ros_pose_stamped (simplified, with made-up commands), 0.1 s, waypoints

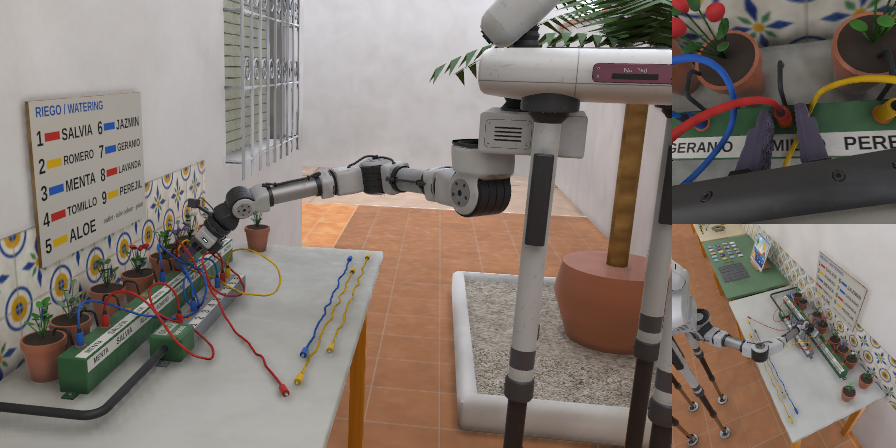R 976 23 93, 67 22 -71, 32 -95 1, 22. Base. Camera 89 1435 592, 31 -92 -23, -95 -32 2
pose: {position: {x: 0.9763, y: 0.0228, z: 0.0925}, orientation: {x: -0.913, y: -0.150, z: -0.374, w: 0.058}}
gripper: {position: 0.0224}
base: {forward: 0.0000, left: 0.0000, turn_left: 0.000}

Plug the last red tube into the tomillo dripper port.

pose: {position: {x: 0.9712, y: 0.0210, z: 0.0974}, orientation: {x: -0.914, y: -0.146, z: -0.373, w: 0.064}}
base: {forward: 0.0000, left: 0.0001, turn_left: 0.000}
